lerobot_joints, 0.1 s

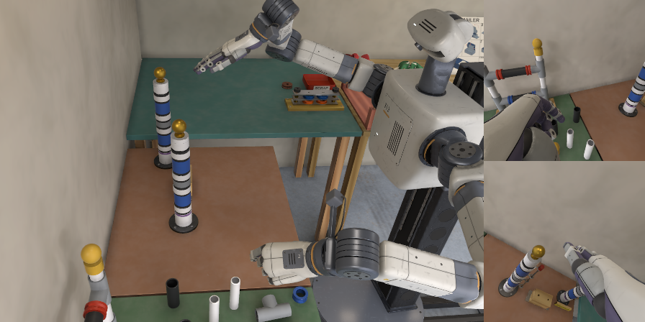R joints 105 23 -60 88 63 -115 64, 578 -112 494, 1 0 -100, 97 -23 1, 30, tips 56 104 74, 27 144 97, 4 153 102, -18 145 97, -40 123 85. L joints 72 74 -54 88 110 -65 17, 575 372 331, -5 -58 -81, -100 9 -1, 43, tips 15 -7 124, 15 -87 125, 6 -43 74, -10 -40 66, -21 -39 59. Torso joints 628. Camera 783 916 1015, -18 -78 -61, -98 19 5
{"right_j1.pos": 104.9, "right_j2.pos": 23.2, "right_j3.pos": -60.3, "right_j4.pos": 87.5, "right_j5.pos": 62.7, "right_j6.pos": -115.1, "right_j7.pos": 64.2, "right_grip.pos": 31, "right_thumb_x.pos": 55.7, "right_thumb_y.pos": 103.6, "right_thumb_z.pos": 74.4, "right_index_x.pos": 27.0, "right_index_y.pos": 143.6, "right_index_z.pos": 97.0, "right_middle_x.pos": 4.2, "right_middle_y.pos": 153.3, "right_middle_z.pos": 101.7, "right_ring_x.pos": -17.5, "right_ring_y.pos": 144.8, "right_ring_z.pos": 97.4, "right_little_x.pos": -39.9, "right_little_y.pos": 122.8, "right_little_z.pos": 85.2, "left_j1.pos": 71.8, "left_j2.pos": 74.0, "left_j3.pos": -54.4, "left_j4.pos": 88.0, "left_j5.pos": 109.8, "left_j6.pos": -64.8, "left_j7.pos": 16.9, "left_grip.pos": 45, "left_thumb_x.pos": 15.0, "left_thumb_y.pos": -6.9, "left_thumb_z.pos": 124.3, "left_index_x.pos": 14.5, "left_index_y.pos": -86.6, "left_index_z.pos": 125.4, "left_middle_x.pos": 6.1, "left_middle_y.pos": -43.4, "left_middle_z.pos": 74.2, "left_ring_x.pos": -10.2, "left_ring_y.pos": -40.1, "left_ring_z.pos": 65.8, "left_little_x.pos": -21.1, "left_little_y.pos": -39.0, "left_little_z.pos": 59.3, "t1.pos": 627.5}

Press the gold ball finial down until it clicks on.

{"done": true}
